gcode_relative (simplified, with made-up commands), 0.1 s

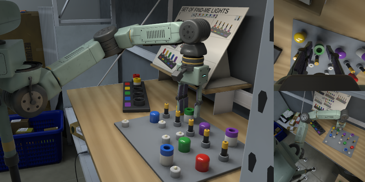R 741 -130 53, 0 0 -100, 50 -87 0, 43. Base. Camera 426 -828 376, 19 92 -33, 98 -20 -1

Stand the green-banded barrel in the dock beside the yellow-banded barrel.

G4 P0
